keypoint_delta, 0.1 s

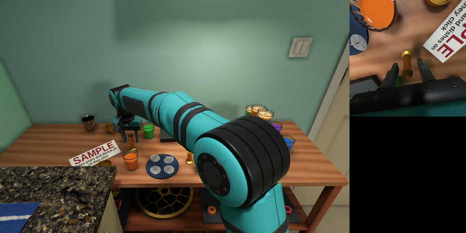R -206 553 702, 0 100 9, -100 0 1, 47. Base. Camera 609, -1 53 85, 100 2 0

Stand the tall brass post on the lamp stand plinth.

R500500500460499500540499500 B500500500
